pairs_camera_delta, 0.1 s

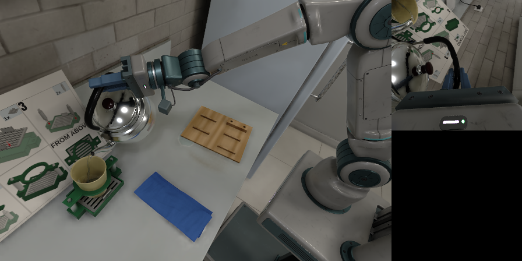R -224 -102 484, -98 19 -6, 0 -27 -96, 14. Camera 646, 16 -66 -73

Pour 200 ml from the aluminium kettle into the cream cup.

position x=+2 y=-1 z=-3 rotation rx=+1.1 ry=+0.3 rz=+0.0 grip=-13
